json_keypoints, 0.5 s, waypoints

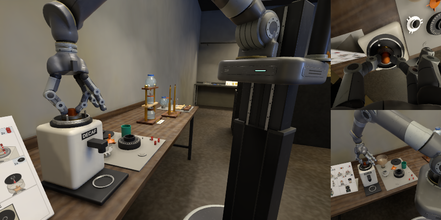R 669 -253 266, 0 0 -100, -97 -23 0, 19, tips 0 -23 175, 30 102 174, 0 19 178, -30 96 176. Base. Camera 712 381 388, -54 -81 -21, -84 55 3
{"arm": {"points": [668.8, -253.6, 385.7, 688.4, -249.1, 265.8, 650.3, -257.9, 265.6], "thumb": [0.0, -23.2, 175.3], "index": [30.3, 101.7, 174.1], "middle": [0.0, 19.1, 177.7], "ring": [-30.3, 96.5, 175.9]}, "base": [0.0, 0.0, 0.000]}

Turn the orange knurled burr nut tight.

{"arm": {"points": [668.6, -253.3, 385.6, 681.2, -254.7, 265.6, 657.1, -252.0, 265.5], "thumb": [0.0, -1.1, 165.7], "index": [30.3, 107.7, 169.8], "middle": [0.0, -15.7, 159.9], "ring": [-30.3, 96.1, 176.1]}, "base": [0.1, 0.0, 0.000]}
